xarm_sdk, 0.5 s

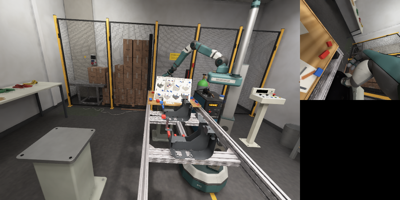R 700 -228 186, 9 -44 -90, 98 20 0, 39, tips 15 20 125, 21 74 126, 4 74 125. Base. Camera 103 1436 517, 41 -85 -34, -89 -45 5
arm.set_servo_cartesian([699.7, -227.7, 185.8, -180.0, 26.4, 101.7])
arm.set_gripper_position(344)
arm.move_thumb(15.0, 20.1, 125.0)
arm.move_index(21.1, 73.9, 125.7)
arm.move_middle(3.7, 74.0, 125.4)
base.move(0.0, 0.0, 0.0)

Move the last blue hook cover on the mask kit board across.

arm.set_servo_cartesian([699.4, -227.6, 83.0, -180.3, 26.5, 101.7])
arm.move_thumb(15.5, 20.0, 124.9)
arm.move_index(21.1, 73.8, 125.7)
